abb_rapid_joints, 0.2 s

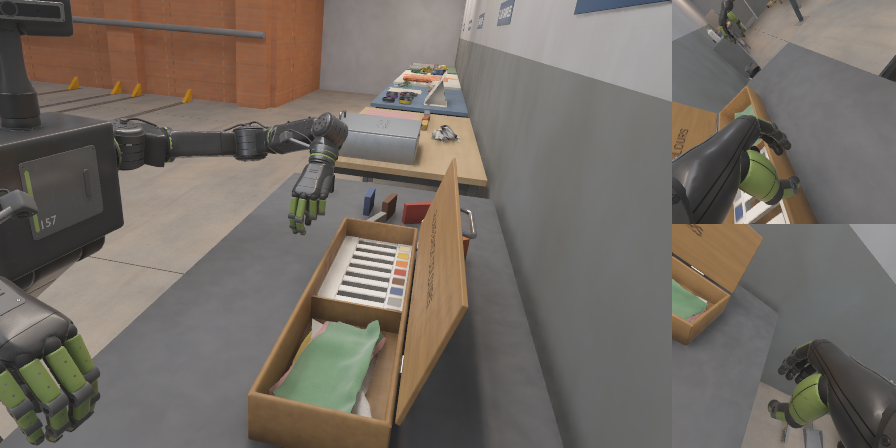R joints 75 78 -50 112 72 -75 32, 487 -381 1008, 17 0 -99, 99 0 17, 37, tips 15 21 124, 21 73 126, 4 73 125, -13 73 122, -28 75 110. L joints 80 57 -63 85 116 -89 -59, 477 265 943, 1 -1 -100, -1 100 -2, 38, tips 15 -20 124, 24 -73 125, 6 -73 125, -10 -40 66, -21 -39 59. Torso joints 312. Base. Camera 822 -621 1357, -27 88 -39, 94 32 7
T_ROB_R: MoveAbsJ [74.5,78.4,-49.8,112.1,71.7,-74.8,32.1], vmax, fine, tool0;
T_ROB_R: g_MoveTo 37.1;
T_ROB_R: Set_thumb [14.7,20.8,124.5];
T_ROB_R: Set_index [20.9,73.0,125.7];
T_ROB_R: Set_middle [4.4,72.7,125.2];
T_ROB_R: Set_ring [-12.5,73.3,121.5];
T_ROB_R: Set_little [-27.8,75.3,109.5];
T_ROB_L: MoveAbsJ [80.5,57.0,-63.0,84.9,115.9,-89.0,-59.1], vmax, fine, tool0;
T_ROB_L: g_MoveTo 37.8;
T_ROB_L: Set_thumb [15.3,-20.4,124.1];
T_ROB_L: Set_index [23.5,-73.3,125.4];
T_ROB_L: Set_middle [6.1,-73.1,125.3];
T_ROB_L: Set_ring [-9.8,-40.0,65.6];
T_ROB_L: Set_little [-20.9,-39.0,59.3];
Set_torso [312.0];
Set_base [0.0,0.0,0.0];

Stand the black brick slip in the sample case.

T_ROB_R: MoveAbsJ [74.5,79.2,-49.5,112.1,72.4,-74.7,31.5], vmax, fine, tool0;
T_ROB_R: g_MoveTo 36.9;
T_ROB_R: Set_thumb [14.9,20.9,124.5];
T_ROB_R: Set_index [20.8,73.1,125.6];
T_ROB_R: Set_middle [4.4,72.7,125.1];
T_ROB_R: Set_little [-27.0,74.8,109.5];
T_ROB_L: MoveAbsJ [80.4,57.2,-62.9,85.0,116.1,-89.7,-60.4], vmax, fine, tool0;
T_ROB_L: g_MoveTo 32.3;
T_ROB_L: Set_thumb [15.3,-23.0,123.9];
T_ROB_L: Set_index [23.5,-71.3,124.9];
T_ROB_L: Set_middle [6.1,-71.5,124.8];
T_ROB_L: Set_ring [-9.9,-40.1,65.5];
T_ROB_L: Set_little [-21.0,-39.2,59.1];
Set_base [0.0,-0.1,0.0];
